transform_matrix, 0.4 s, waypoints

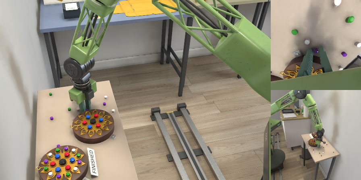R 874 -93 2, 0 0 -100, -28 -96 0, 21. Camera 370 680 839, 27 -73 -63, -94 -34 0
matrix: 0.960 -0.281 0.001 0.874 -0.281 -0.960 0.003 -0.093 0.000 -0.003 -1.000 0.002; gripper: 0.021

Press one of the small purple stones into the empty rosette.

matrix: 0.960 -0.281 0.002 0.874 -0.281 -0.960 0.002 -0.093 0.001 -0.003 -1.000 0.001; gripper: 0.000
